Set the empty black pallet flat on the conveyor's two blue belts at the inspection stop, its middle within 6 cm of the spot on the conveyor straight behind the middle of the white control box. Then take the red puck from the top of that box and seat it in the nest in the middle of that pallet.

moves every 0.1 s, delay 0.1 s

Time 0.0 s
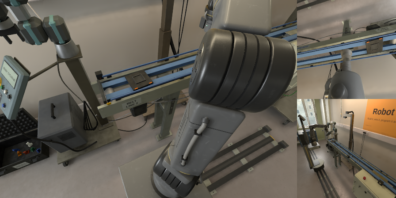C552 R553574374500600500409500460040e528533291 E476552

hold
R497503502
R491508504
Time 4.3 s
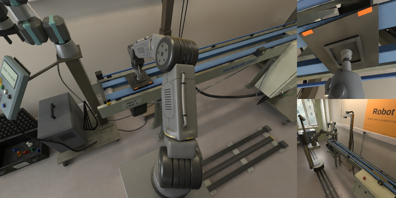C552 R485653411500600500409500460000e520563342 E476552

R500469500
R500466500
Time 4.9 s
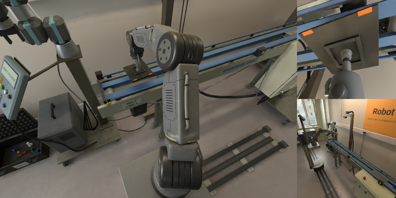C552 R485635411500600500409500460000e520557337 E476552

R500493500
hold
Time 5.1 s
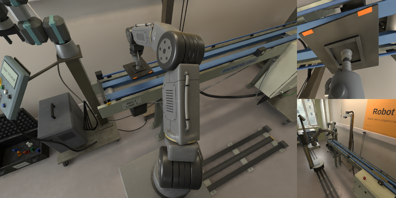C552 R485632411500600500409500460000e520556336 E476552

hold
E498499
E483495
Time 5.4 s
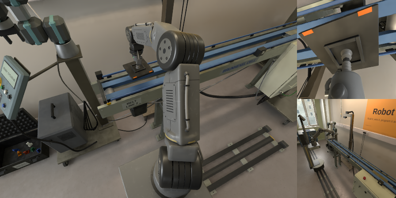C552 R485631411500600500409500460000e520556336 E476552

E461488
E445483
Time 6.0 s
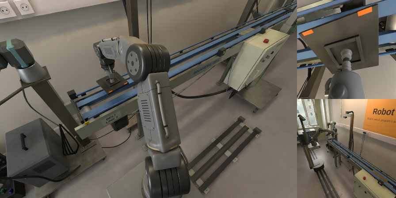C548 R446632403500600500420500440000e498557337 E463548

hold
hold
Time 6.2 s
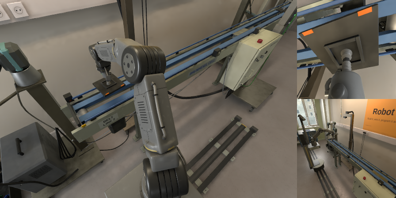C547 R443632402500600500421500439000e496557337 E462548

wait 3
B500497500
B500493499
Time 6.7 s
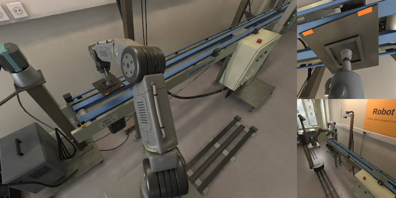C547 R443632402500600500421500439000e496557337 E462548

B500489498
B500485497
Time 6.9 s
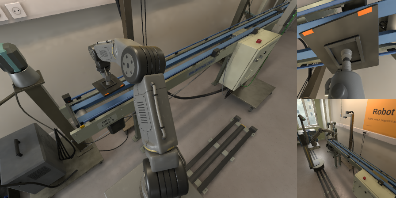C547 R443632402500600500421500439000e495557336 E462548

B500482497
B500478497
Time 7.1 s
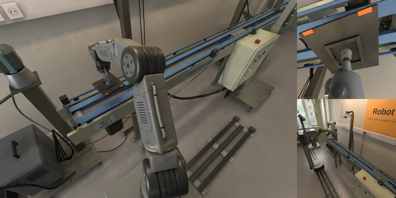C547 R443632402500600500421500439000e495557336 E462548

B500474496
B500471495
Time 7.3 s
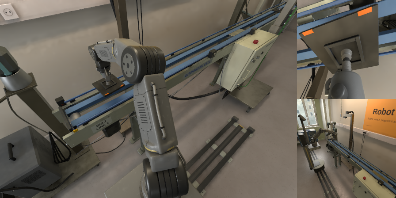C547 R444632402500600500421500439000e495557336 E462548

B501468495
B501464495
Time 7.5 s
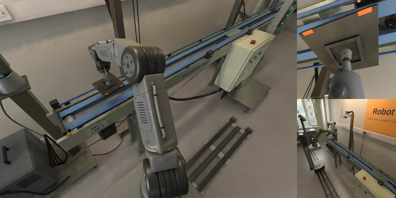C547 R443632402500600500421500439000e494557336 E462548

B500461494
B501458493
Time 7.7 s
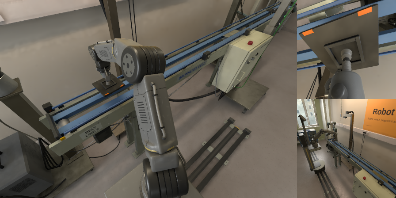C547 R443633402500600500421500439000e494557335 E462548

B502455493
B502452492
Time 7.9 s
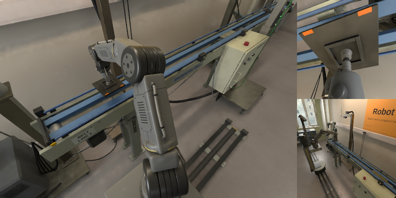C547 R443632402500600500421500439000e494557335 E462548

B502448492
B502446492
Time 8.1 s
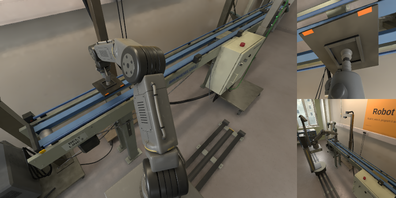C547 R443632402500600500421500439000e493557335 E462548

B503444491
B504442490
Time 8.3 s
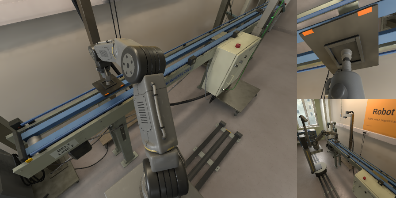C547 R443632402500600500421500439000e493557335 E462548

B504439490
B504437490
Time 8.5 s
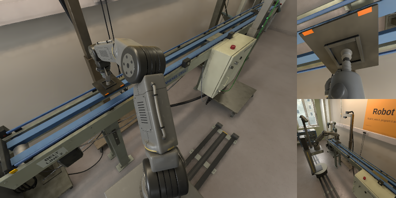C547 R443632402500600500421500439000e493557334 E462548

B505435490
B506433490
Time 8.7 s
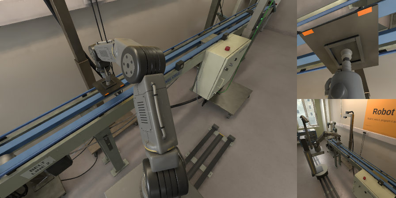C547 R443632402500600500421500439000e493557334 E462548

B507432489
B508431489
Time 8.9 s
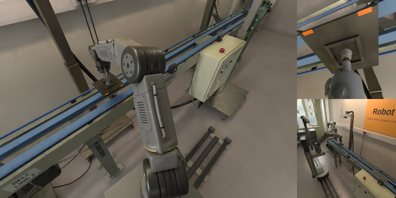C547 R443632402500600500421500439000e493557334 E462548

B508430489
B508428489
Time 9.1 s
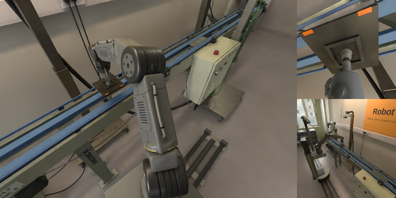C547 R444632402500600500421500439000e493557334 E462548

B509428488
B511427488
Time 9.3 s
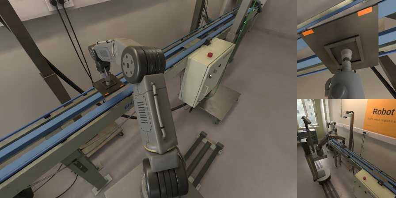C547 R443632402500600500421500439000e493557334 E462548

B511427488
B511427488
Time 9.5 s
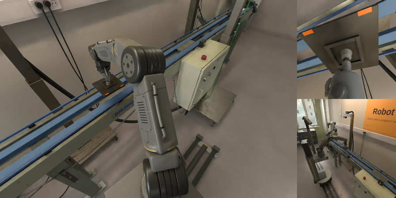C547 R444632402500600500421500439000e493557334 E462548

B513427488
B514427488
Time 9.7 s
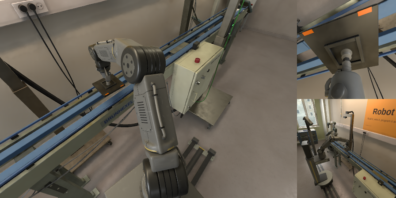C547 R443632402500600500421500439000e493557334 E462548

B513427488
B514428488
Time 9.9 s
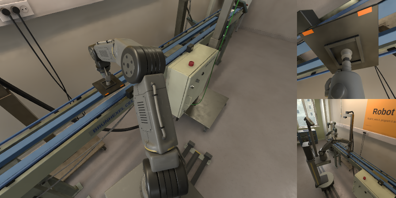C547 R443633402500600500421500439000e493557333 E462548

B515430489
B515431489
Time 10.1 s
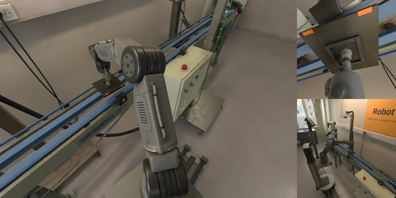C547 R443632402500600500421500439000e493557334 E462548

B515432489
B516432489
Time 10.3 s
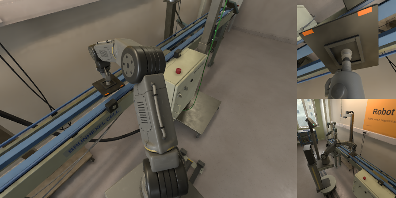C547 R443632402500600500421500439000e493557334 E462548

B516434489
B516436489
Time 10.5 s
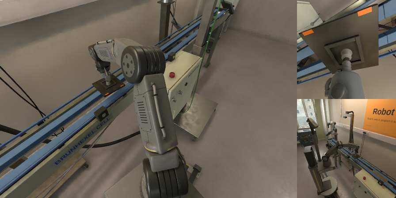C547 R443632402500600500421500439000e493557334 E462548

B517438489
B516439490
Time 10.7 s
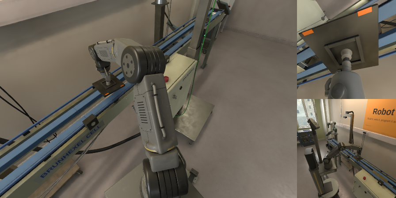C547 R443632402500600500421500439000e493557334 E462548

B516442490
B516445490
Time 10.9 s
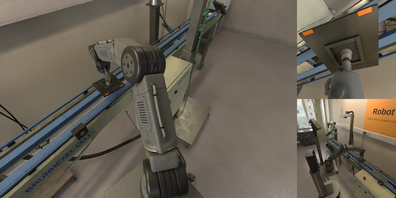C547 R443633402500600500421500439000e493557334 E462548

B516447491
B516449491
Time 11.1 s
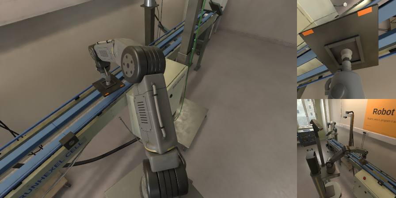C547 R444633402500600500421500439000e494557334 E462548

B515451492
B514454492
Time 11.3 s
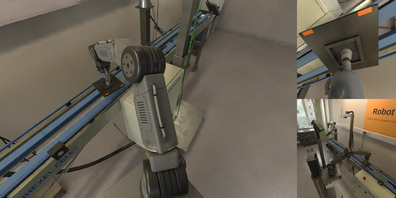C547 R443633402500600500421500439000e494557334 E462548

B514457493
B514461493
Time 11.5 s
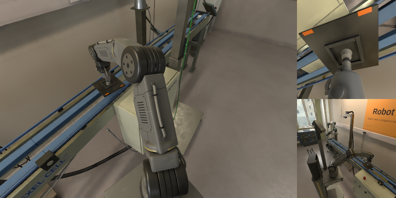C547 R443632402500600500421500439000e494557335 E462548

B512464493
B511466494
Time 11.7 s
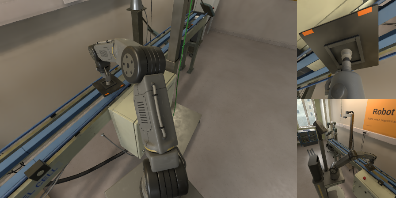C547 R443633402500600500421500439000e495557335 E462548

B510473495
B505487495
